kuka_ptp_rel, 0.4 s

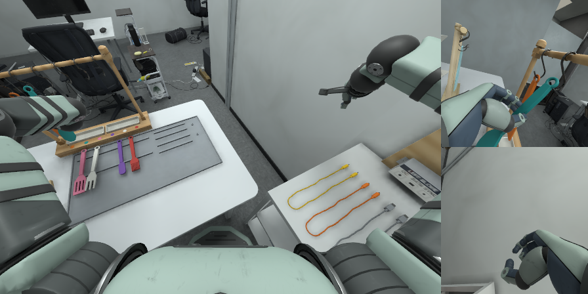R joints 142 46 41 90 72 15 -34, 562 -446 272, 2 -32 -95, 87 -46 17, 7, tips 15 25 90, 15 53 92, 6 36 62, -8 34 56. L joints 129 37 0 77 53 31 95, 554 662 237, 79 52 -32, 54 -84 -1, 10, tips 13 -27 104, 19 -50 105, 5 -50 105, -8 -36 47. Torso joints 646. Base. Head 0 55. Camera 127 0 618, 57 0 -82, 0 -100 0

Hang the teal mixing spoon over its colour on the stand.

R: GRIP(7.1)
L: PTP_REL {A1 -7.14, A2 0.10, A3 2.40, A4 -4.85, A5 -0.69, A6 5.92, A7 6.85}
L: GRIP(0.0)
L: SET_thumb({thumb_x 0.0, thumb_y 2.7, thumb_z 1.2})
L: SET_index({index_x 1.1, index_y -1.6, index_z 0.6})
L: SET_middle({middle_x 0.5, middle_y -2.3, middle_z 1.3})
